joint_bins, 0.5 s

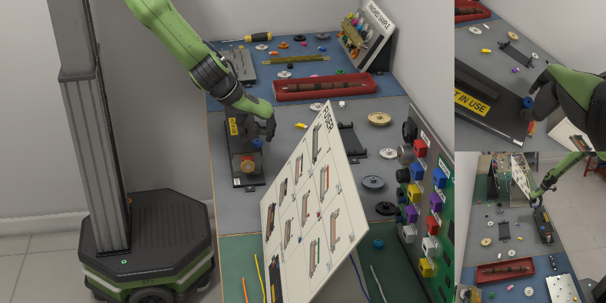R joints -53 92 75 15 94, 362 -596 102, 0 3 -100, 100 -4 0, 25, tips 15 19 124, 15 74 125, 7 44 74, -10 40 66. Torso joints 835. Base. Camera 176 -1815 843, 8 84 -53, 99 -13 -6

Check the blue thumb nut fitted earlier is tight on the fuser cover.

128 135 70 239 142 126 128 116 128 128 140 128 128 128 128 128 128 128 128 128 128 128
